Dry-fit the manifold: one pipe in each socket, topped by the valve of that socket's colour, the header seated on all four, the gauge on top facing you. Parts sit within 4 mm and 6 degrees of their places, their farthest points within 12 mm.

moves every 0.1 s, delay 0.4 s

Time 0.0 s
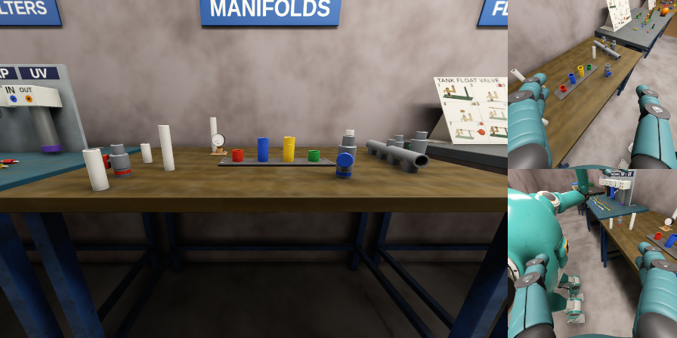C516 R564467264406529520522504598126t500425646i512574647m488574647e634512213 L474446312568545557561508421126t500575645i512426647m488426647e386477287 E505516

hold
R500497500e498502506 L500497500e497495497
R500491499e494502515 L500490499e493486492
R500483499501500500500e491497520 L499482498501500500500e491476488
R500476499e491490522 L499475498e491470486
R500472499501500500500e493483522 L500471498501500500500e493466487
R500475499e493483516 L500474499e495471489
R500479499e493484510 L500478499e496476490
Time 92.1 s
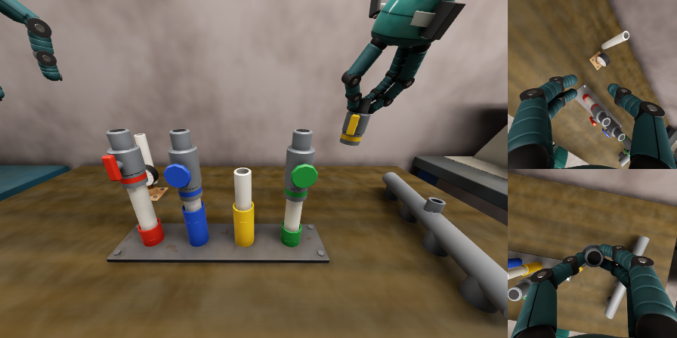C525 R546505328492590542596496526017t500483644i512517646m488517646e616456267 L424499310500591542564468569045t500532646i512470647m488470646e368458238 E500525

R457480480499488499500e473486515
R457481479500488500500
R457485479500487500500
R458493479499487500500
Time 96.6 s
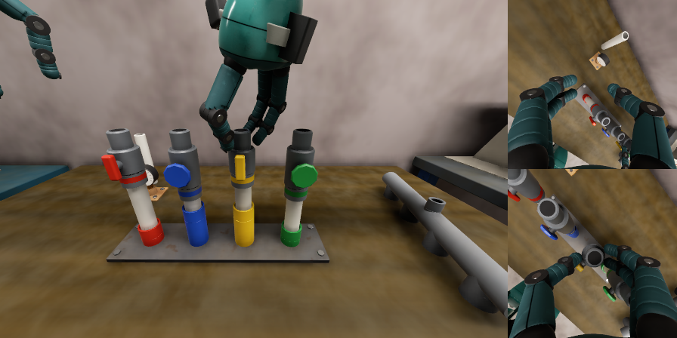C525 R498517306478593530566492575034t500475645i512525647m488525647e586462285 L424499310500591542564467569045t500532646i512470647m488470646e368458238 E500525

R527465504496514497500
R541479505495516497500
R550496506496515497500
R553508507496516497500e535499483
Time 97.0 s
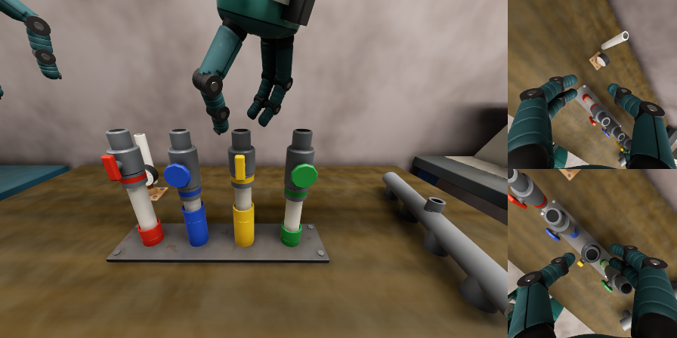C525 R501506307481594530571492570055t500463645i512535647m488535647e586455284 L424499310500591542564467569045t500532646i512470647m488470646e368458238 E500525

R552513507496516497500
R550516506497516497500
R551516506498516496500
R551517506498516496500
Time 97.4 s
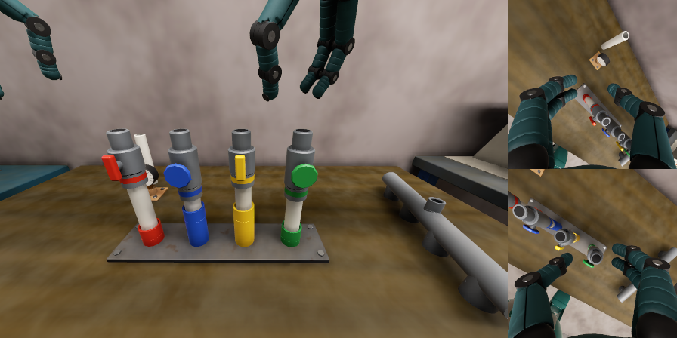C525 R521502309491596527586493551058t500462645i512537647m488537647e599452278 L424499310500591542564467569045t500532646i512470647m488470646e368458238 E500525

R551518506498516496500
R550520505499516496500
R549521505499516496500e521503480
R548524504500516496500
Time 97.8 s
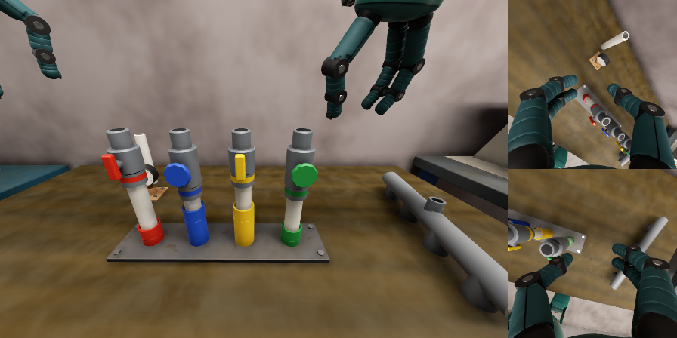C525 R544509311502597524595491529058t500462645i512537647m488537647e612454270 L424498310500591542564467569045t500532646i512470647m488470646e368458238 E500525

R546526503500516496500
R544531501500516496500
R540534501501516496500
R533537500502515496500
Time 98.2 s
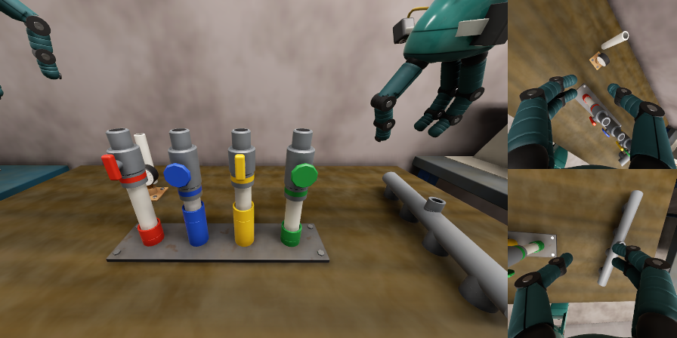C525 R565518313513597521599486506058t500462645i512537647m488537647e621456261 L424499310500591543564467569045t500532646i512470647m488470646e368458238 E500525

R525537499502513496500
R514528500501509498500
R505519500500505499500
R500509500
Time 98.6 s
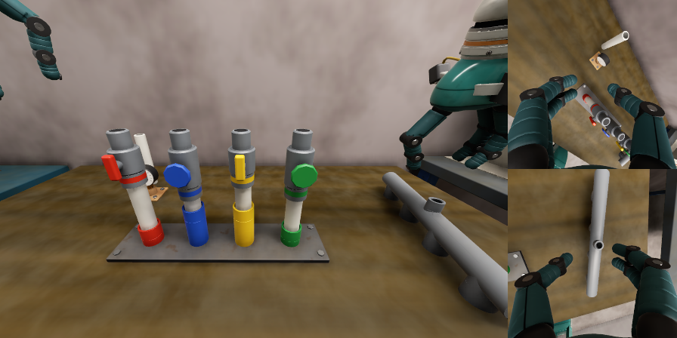C525 R583533314523596518596480482058t500462645i512537647m488537647e626461256 L424499310500591542564467569045t500532646i512470647m488470646e368458238 E500525

R499503500
hold
hold
R500510500t500504500i500496500m500496500
